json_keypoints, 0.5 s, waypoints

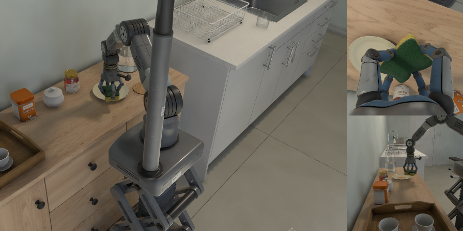R 433 -169 80, 0 0 -100, 51 86 0, 39, tips 0 -30 122, 38 0 123, 0 23 123, -38 0 122. Camera -599 887 1151, 42 -66 -62, -79 -61 10
{"arm": {"points": [433.2, -169.2, 199.7, 418.2, -194.5, 79.7, 448.1, -143.6, 79.7], "thumb": [0.0, -29.8, 122.2], "index": [38.0, 0.0, 122.5], "middle": [0.0, 22.7, 122.6], "ring": [-38.3, 0.0, 122.5]}}

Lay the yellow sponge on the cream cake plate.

{"arm": {"points": [493.7, -238.5, 198.5, 482.8, -258.0, 78.5, 505.1, -219.2, 78.5], "thumb": [0.0, -25.5, 120.6], "index": [28.5, 0.0, 120.7], "middle": [0.0, 13.1, 119.2], "ring": [-28.7, 0.0, 120.7]}}
